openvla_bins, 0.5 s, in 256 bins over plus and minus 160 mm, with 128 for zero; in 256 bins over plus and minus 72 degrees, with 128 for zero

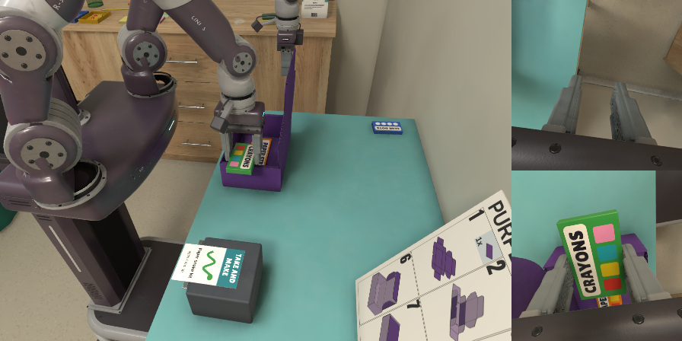R -28 -35 763, 4 76 65, -98 -9 17, 54. L 94 -313 1058, 4 75 66, 15 -65 74, 34. Base. Camera 599, -4 -75 -66

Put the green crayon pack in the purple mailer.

147 68 199 128 128 128 140 128 128 128 128 128 128 92 128 128 128
